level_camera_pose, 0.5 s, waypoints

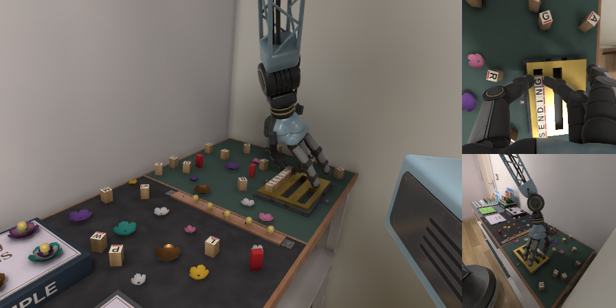R 192 349 800, 26 94 23, 77 -6 -64, 13, tips 0 -20 175, 30 98 175, 0 17 177, -30 94 176. Base. Camera 394, 2 37 93, 100 -6 0
R548587450526594523577494436013t500500500i500500500m500500500r500500500 B500500500

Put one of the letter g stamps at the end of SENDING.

R548588449526594524577495436000t500499500m500499500
